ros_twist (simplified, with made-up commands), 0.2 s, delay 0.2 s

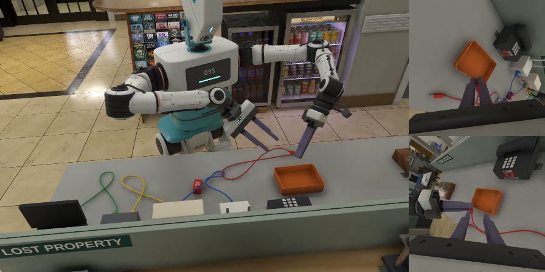R 480 51 144, 48 58 -66, -8 -72 -69, 40. L 538 142 90, 12 -52 -85, 36 -77 53, 11. Base. Camera 1081 -514 762, -72 37 -59, 48 87 -5

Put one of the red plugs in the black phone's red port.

right_twist: {linear: {x: 0.030, y: 0.041, z: -0.030}, angular: {x: 0.01, y: -0.01, z: -0.01}}
right_gripper: {position: 0.040}
left_twist: {linear: {x: 0.014, y: -0.042, z: 0.014}, angular: {x: -0.27, y: -0.02, z: -0.51}}
left_gripper: {position: 0.000}
cmd_vel: {linear: {x: 0.000, y: 0.000}, angular: {z: 0.00}}
